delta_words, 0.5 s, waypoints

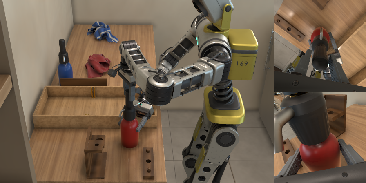R -31 976 1302, -47 37 -80, -86 0 50, 79. L -31 819 1302, 0 100 0, -46 0 89, 40. Base. Camera 1070, 0 52 85, 100 0 0

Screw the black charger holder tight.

R up 1 tipaway 0 close 9 L right 1 cw 2 close 19 B500500500
